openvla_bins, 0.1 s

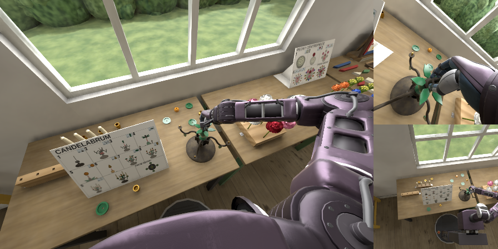R 81 7 618, -6 65 76, -28 -74 61, 11, tips 12 28 104, 20 50 104, 5 53 105, -9 36 47, -18 35 43. Base. Camera 758, 0 -57 -82

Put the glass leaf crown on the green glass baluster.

128 128 129 128 128 128 0 127 122 130 128 130 129 128 131 129 128 128 128 128 128 128 128 128 128
